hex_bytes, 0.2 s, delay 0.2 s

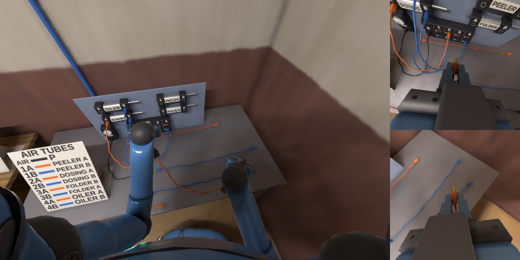R 201 618 306, 36 72 58, 87 -4 -49, 16. L -202 557 434, -15 77 62, 97 0 23, 16. Base. Camera 1638, 0 78 62, 100 0 0

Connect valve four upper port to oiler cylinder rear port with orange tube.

85259F8329047E8708FEE86369B7E877E8028A9FFF800800800
